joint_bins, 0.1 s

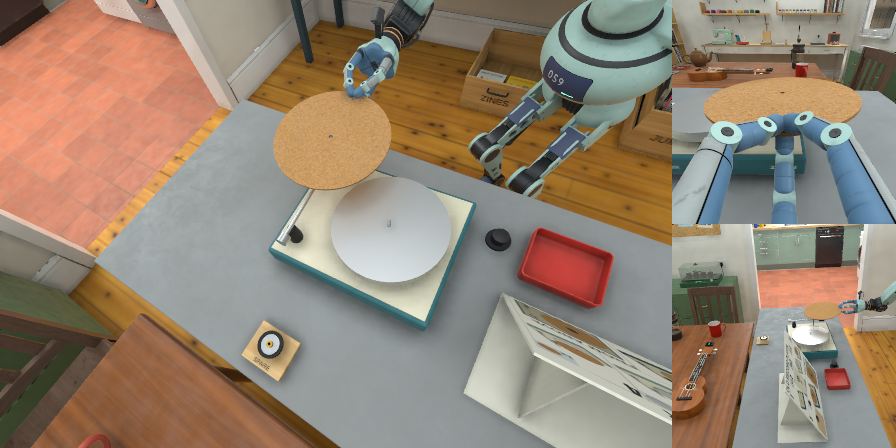R joints 21 38 95 123 71 -28, 681 -61 180, 85 53 -1, 45 -74 -50, 0, tips 0 -7 145, 5 2 146, -9 6 146. Torso joints 155. Base. Camera 925 418 625, -12 -47 -87, -86 49 -15

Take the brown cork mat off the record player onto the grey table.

134 133 120 126 131 133 52 128 128 128 128 128 128 128 128 128 128 128 128 128
